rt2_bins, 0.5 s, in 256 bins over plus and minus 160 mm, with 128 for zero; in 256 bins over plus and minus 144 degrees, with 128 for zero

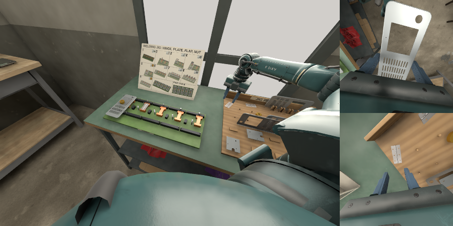R 419 -559 76, 0 5 -100, -92 -39 -2, 42. L 309 331 210, 0 0 -100, -26 97 0, 85. Base. Head -25 46. Camera 102 -34 482, 63 -30 -72, -43 -91 0

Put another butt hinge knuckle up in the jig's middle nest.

0 129 111 109 127 128 125 157 128 129 128 128 128 128 83 128 128 128 128 128
